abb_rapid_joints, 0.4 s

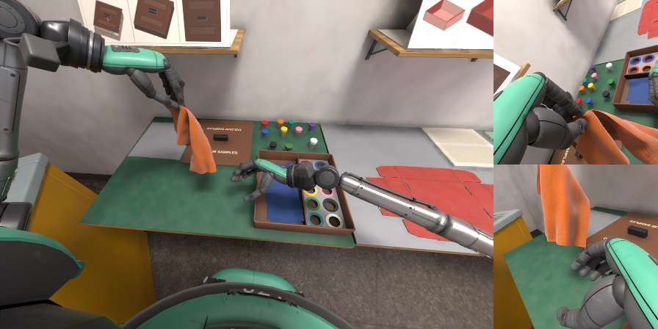R joints 48 48 -71 116 96 -25 14, 354 65 157, -41 70 -59, 79 60 15, 52, tips 15 13 124, 21 81 125, 4 80 125, -12 81 122, -28 83 109. L joints 31 53 5 122 88 -85 -10, 438 223 354, 15 -21 -97, -64 73 -26, 0, tips 18 -45 122, 22 -57 127, 4 -50 123, -13 -47 121, -27 -49 110. Torso joints 272. Base. Head 8 46. Camera 120 11 560, 62 10 -78, 14 -99 -1
T_ROB_R: MoveAbsJ [48.3,48.2,-71.4,115.7,96.0,-25.3,14.2], vmax, fine, tool0;
T_ROB_R: g_MoveTo 52.4;
T_ROB_R: Set_thumb [14.6,13.1,124.3];
T_ROB_R: Set_index [21.2,80.5,125.5];
T_ROB_R: Set_middle [4.0,80.4,125.3];
T_ROB_R: Set_ring [-12.4,81.2,121.7];
T_ROB_R: Set_little [-27.7,83.4,109.5];
T_ROB_L: MoveAbsJ [31.3,52.7,5.0,122.5,87.8,-85.0,-10.2], vmax, fine, tool0;
T_ROB_L: g_MoveTo 0.0;
T_ROB_L: Set_thumb [17.7,-44.9,122.5];
T_ROB_L: Set_index [22.2,-56.7,127.2];
T_ROB_L: Set_middle [3.9,-50.0,123.4];
T_ROB_L: Set_ring [-12.6,-47.4,121.4];
T_ROB_L: Set_little [-27.3,-48.8,109.6];
Set_torso [272.0];
Set_base [0.0,0.0,0.0];
Set_head [8.0,46.0];

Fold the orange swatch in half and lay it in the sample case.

T_ROB_R: MoveAbsJ [39.1,44.8,-62.9,109.5,113.7,-25.3,2.8], vmax, fine, tool0;
T_ROB_R: g_MoveTo 52.7;
T_ROB_R: Set_thumb [14.6,12.8,124.3];
T_ROB_R: Set_index [21.1,80.9,125.5];
T_ROB_R: Set_middle [4.0,80.5,125.2];
T_ROB_R: Set_ring [-12.4,81.6,121.7];
T_ROB_R: Set_little [-27.6,83.4,109.5];
T_ROB_L: MoveAbsJ [37.9,50.8,1.9,115.2,97.4,-90.2,-21.8], vmax, fine, tool0;
T_ROB_L: Set_thumb [17.2,-58.4,116.8];
T_ROB_L: Set_index [19.5,-38.4,120.0];
T_ROB_L: Set_middle [4.3,-49.2,122.9];
T_ROB_L: Set_ring [-12.6,-47.8,121.4];
T_ROB_L: Set_little [-27.2,-49.2,109.6];
Set_base [0.0,-0.1,0.0];
Set_head [8.1,46.0];
